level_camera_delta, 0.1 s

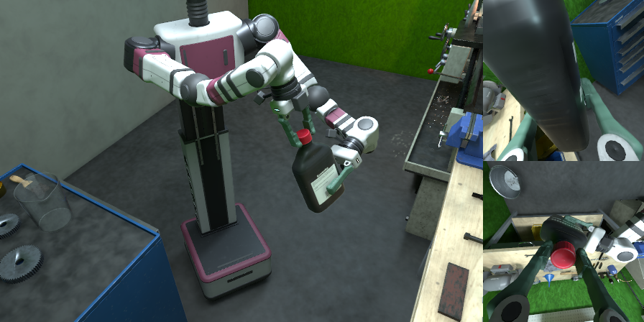R 123 537 730, 33 94 -9, 70 -18 69, 37. L 185 696 717, -68 36 -64, -58 29 76, 55. Camera 1789, -3 64 77, 100 5 0

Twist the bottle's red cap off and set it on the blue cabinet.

R499498502500500500464 L500498501500500500491
